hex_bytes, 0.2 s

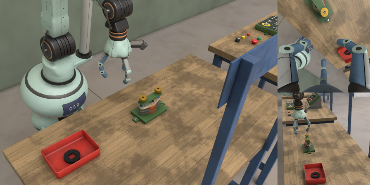R -50 572 845, 1 100 1, -42 1 -91, 80, tips 0 -48 147, 41 24 146, -41 24 147. Base. Camera 791, 3 61 79, 100 -5 0

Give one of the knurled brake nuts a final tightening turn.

done
